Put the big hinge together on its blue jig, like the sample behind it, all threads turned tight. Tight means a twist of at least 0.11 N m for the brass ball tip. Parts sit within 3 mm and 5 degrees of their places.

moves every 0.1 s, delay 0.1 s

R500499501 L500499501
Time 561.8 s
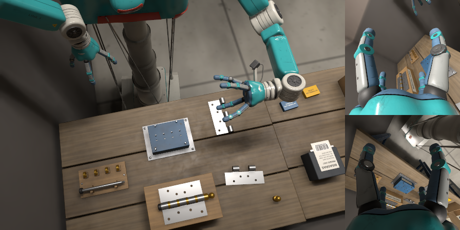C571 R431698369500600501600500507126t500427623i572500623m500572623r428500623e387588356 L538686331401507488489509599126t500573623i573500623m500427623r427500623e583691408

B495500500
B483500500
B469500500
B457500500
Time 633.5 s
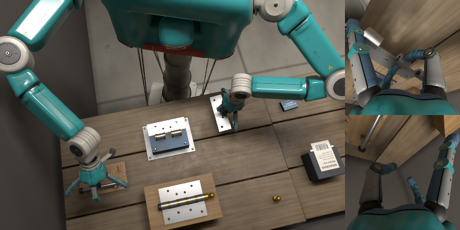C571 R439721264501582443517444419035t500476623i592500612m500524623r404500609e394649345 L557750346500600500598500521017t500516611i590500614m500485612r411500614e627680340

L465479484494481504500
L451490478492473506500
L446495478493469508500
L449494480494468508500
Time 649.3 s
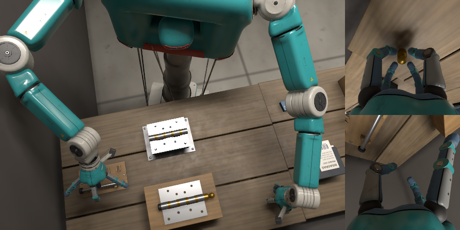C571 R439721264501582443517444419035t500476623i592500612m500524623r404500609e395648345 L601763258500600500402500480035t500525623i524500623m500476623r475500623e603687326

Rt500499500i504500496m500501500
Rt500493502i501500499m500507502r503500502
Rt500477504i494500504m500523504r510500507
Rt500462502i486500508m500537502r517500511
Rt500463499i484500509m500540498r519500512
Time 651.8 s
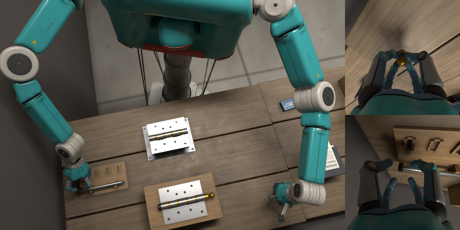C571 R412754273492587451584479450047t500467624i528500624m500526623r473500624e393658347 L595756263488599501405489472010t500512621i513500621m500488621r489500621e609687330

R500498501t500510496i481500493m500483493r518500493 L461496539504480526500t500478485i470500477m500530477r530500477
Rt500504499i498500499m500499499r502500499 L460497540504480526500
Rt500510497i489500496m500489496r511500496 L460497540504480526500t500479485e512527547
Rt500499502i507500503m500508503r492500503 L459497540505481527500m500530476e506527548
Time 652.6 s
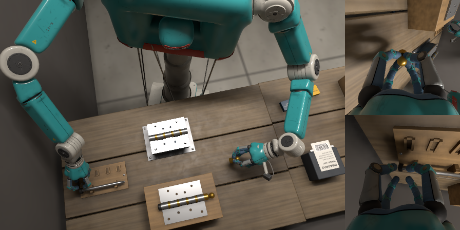C571 R412754273492587451584479450031t500476622i521500622m500521622r479500622e393658347 L559753297423563489465445424009t500511621i513500621m500488621r489500621e619711369

L459498539515492528500
L459498539515492528500
L459498539514492528500
L460498538514493527500
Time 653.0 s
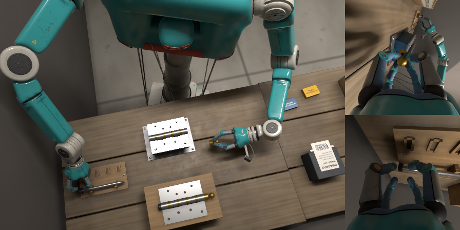C571 R412754273492587451584479450036t500475623i525500623m500524623r475500623e393658347 L540751313405529487499456410009t500511621i513500621m500488621r489500621e608720386

L464499534513494524500t500481487i472501481m500528480r527501481
L475503524509496516500t500485491i478501487m500522486r521501487
L486507513504498509500i478501487r521501487
L495505505502499504500i478501487r521501487
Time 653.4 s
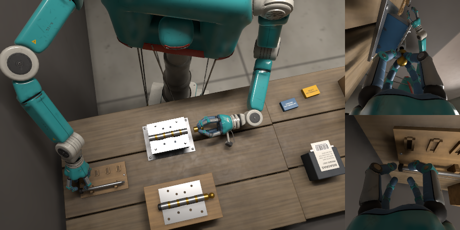C571 R412754273492587451584479450036t500475623i525500623m500524623r475500623e393658347 L527752326402502481518473405009t500511622i513500621m500488621r489500621e595725400

L499501502t500485490i478501486r521501487
hold
hold
hold
Re495510504
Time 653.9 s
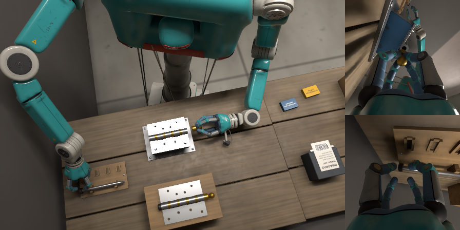C571 R412754273492587451584479450036t500475623i525500623m500524623r475500623e393658347 L527753326402500480519475405010t500511622i513500621m500488621r489500621e592726401

Re490517510
Re488521514
Re491521512
Re493522512 Li478501487r521501487
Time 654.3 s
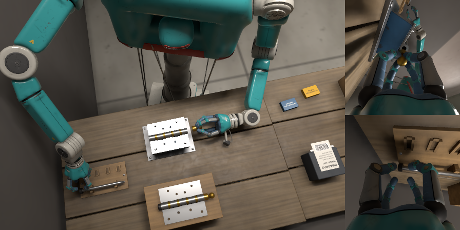C571 R413754273493587451584479450036t500475623i525500623m500524623r475500623e390664350 L527753326402500480519475405010t500511622i513500621m500488621r489500621e593726401

Re494523513 Li478501487r521501487
Re496524513 Li478501487r521501487
R500499501e498523512 Li478501487r521501487
Re500523512 Li478501487r521501487
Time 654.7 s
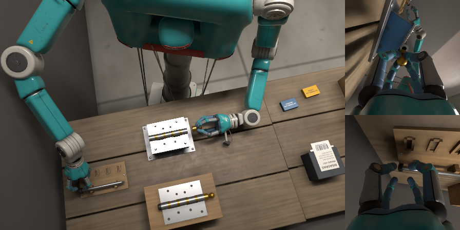C571 R412754273493587451584479450036t500475623i525500623m500524623r475500623e387673356 L527753326402500480519475405010t500511622i513500622m500488621r489500621e592726401

Re502524512 Li478501487r520501487
R500499501e503524512 Li478501487r520501487
Re505524511 Li478501487r520501487
Re508524511 Li478501487r520501487
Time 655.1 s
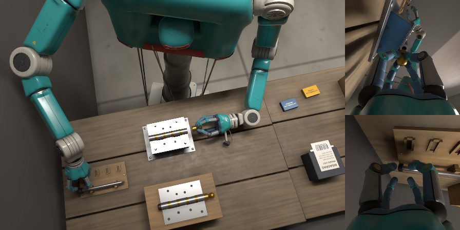C571 R412754273493587451584479450036t500475623i525500623m500524623r475500623e388683361 L527753326402500480519475405010t500511622i513500622m500488621r489500621e593726401

Re510524510 Lt500484490i478502487r520502487
Re512524509 Li478502487r520502487
R501500501e514523509 Li478502487r520502488
R501499501500501500500e516522508 Li478502487r520502488
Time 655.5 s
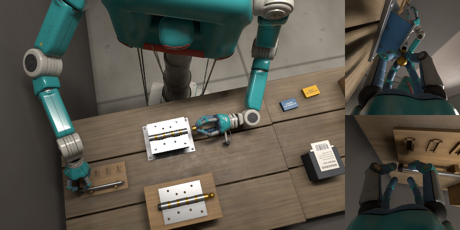C571 R412754273493587451584479450036t500475623i525500623m500524623r475500623e392694366 L527753326402500480519475405010t500511622i513500622m500488621r489500621e593726401

R500499501e513515505 Li479502487r520502488
Re506507502 Li479502487r520502488
Li479502487r520502488
Li479502487m501522486r520502488
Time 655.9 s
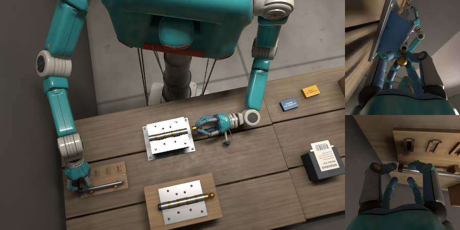C571 R412754273493587451584479449036t500475623i525500623m500524623r475500623e397700368 L527753326402500480519475405010t500511622i513500622m500488621r489500621e593726401

Li479502487m501522486r520502488
Li479502487m501522486r520502488
R499502495500499500500 Li479502487m501522486r520502488
R498506489 Li479502487m501522486r520502488
R498509488500499500500 Li479502487m501522486r520502488
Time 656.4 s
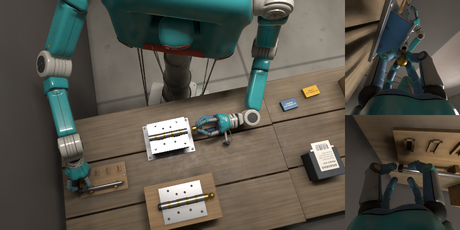C571 R412755272493587451584479450036t500475623i525500623m500524623r475500623e397700367 L527753326402500480519475405010t500511622i513500622m500488622r489500621e593726401

R498510490 Li479502487m501522486r520502488
R499509493 Li479502487m501522486r520502488
R499508495 Li479502487m501522486r520502488
R500505497 Li479502487m501522486r520502488
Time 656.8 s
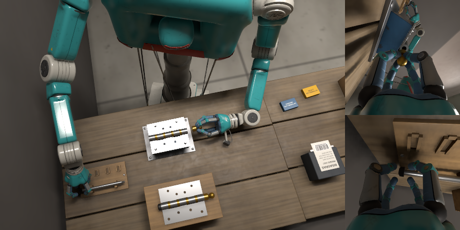C571 R411759267493587451584479450036t500475623i525500623m500524623r475500623e401699363 L527753326402500480519475405010t500511622i513500622m500488622r489500621e593726401

Li479502487m501522486r520502488
Li479502487m501522486r520502488
Li479502487m501522486r520502488
Rt500502500i498500500m500498500r503500500 Li479502487m501522486r520502488
Rt500510500i489500500m500489500r511500500 Lt500484489i479502487m501522486r520502488
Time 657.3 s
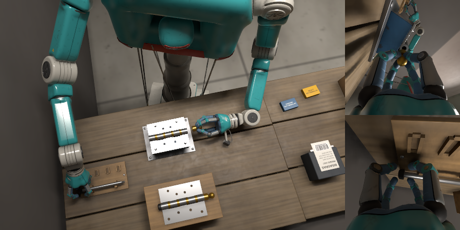C571 R411761266493587451584478451036t500475623i525500623m500524623r475500623e403699362 L527753326402500480519475405010t500511622i513500622m500488622r489500621e593726401

Rt500505498i493500497m500493497r508500497 Li479502487m501522486r520502488
Rt500501500i498500500m500498500r502500500 Li479502487m501522486r520502488
Rt500504500i496500500m500496500r505500500 Li479502487m501522485r520502487
Rt500502501i498500501m500498501r498500501 Li479502487m501522485r520502488
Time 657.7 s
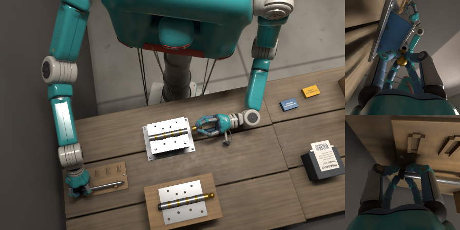C571 R411761266493587451584479450024t500481622i518500622m500518622r482500623e403699362 L527753326402500480519475405010t500511621i513500622m500488622r489500621e593726401

Rt500504500i496500500m500496500 Li479502487m501522485r520502488
Rt500503499i495500498m500495498r506500498 Li479502487m501522485r520502488
Rt500510495i485500492m500485492r518500492 Li479502487m501522485r520502488
Rt500515491i478500487m500477486r525500486 Li479502487m501522485r520502488
Rt500517490i476500484m500475484r525500484 Li479502487m501522485r520503488
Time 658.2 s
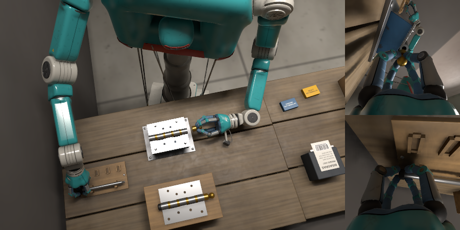C571 R411761266493587451584478450016t500485622i515500622m500515622r486500622e403699362 L527753326402500480519475405010t500511621i513500622m500488622r489500621e593726401

Rt500518489i473500481m500474482r526500482 Li479503487m501522485r520503488
R500498501t500516490i474500483m500476484r524500484 Li479503487m501522485r520503488
Rt500518488i471500480m500474481r527500481 Li479503487m501522485r520503488
Rt500519487i470500478m500472480r528500480 Li479503487m501522485r520503488
Rt500520486i468500476m501471478r530500478 Li479503487m501522485r520503488
Rt500521486i467500475m501470477r531500477 Li479503487m501522485r520503488
R500493501m501470477 Li479503487m501522485r520503488
